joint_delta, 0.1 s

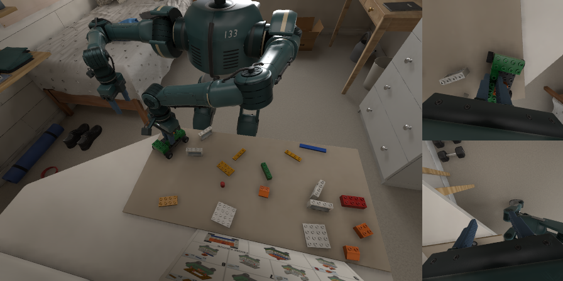R joints 127 94 -123 134 -89 95 122, 292 -360 130, 0 0 -100, -99 -14 0, 70. L joints 97 -5 -104 88 -85 75 74, 374 -114 75, 4 -1 -100, -32 -95 0, 15. Torso joints 307. Base. Camera 744 225 653, -56 -25 -79, -32 95 -7

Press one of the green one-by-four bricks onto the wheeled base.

L496500501495503501491485 B500500500
